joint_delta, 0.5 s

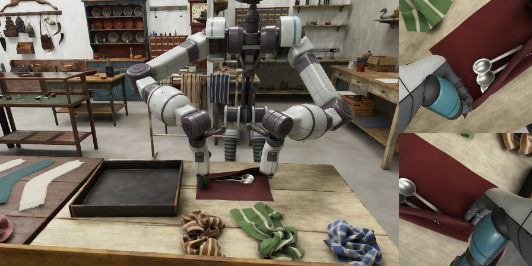R joints 79 44 -85 90 80 -86 47, 588 -201 854, -75 0 -66, 66 0 -75, 90, tips 21 0 153, 29 110 154, 6 110 154. L joints 57 24 -53 92 57 -109 52, 559 45 856, -76 0 -65, -65 0 76, 0, tips 21 -50 153, 29 -62 155, 6 -60 154. Torso joints 534. Base. Camera 1575 -107 1402, -93 -11 -36, -11 99 -2

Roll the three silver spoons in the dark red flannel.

R497492499478509498484529t500500500i502528495m500532496 Lt501486495i499511496m500504498 T498 B500500500
